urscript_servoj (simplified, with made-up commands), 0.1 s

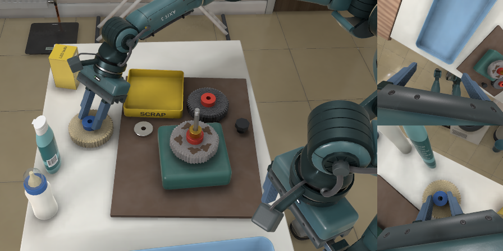R joints 93 34 -104 49 -74 51 -13, 711 -290 44, 48 21 -85, 41 -91 1, 35. L joints 124 27 -112 65 119 -98 35, 543 198 253, 0 0 -100, 0 -100 0, 110. Torso joints 260. Base. Camera 813 379 804, -30 -57 -76, -91 42 5
right: servoj([1.6148, 0.5966, -1.8155, 0.8610, -1.2901, 0.8849, -0.2228])
right: rq_move(175)
left: servoj([2.1666, 0.4676, -1.9487, 1.1360, 2.0824, -1.7180, 0.6059])
left: rq_move(0)
set_torso([0.260])
set_base([0.000, 0.000, 0.0000])

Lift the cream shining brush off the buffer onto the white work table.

right: rq_move(142)
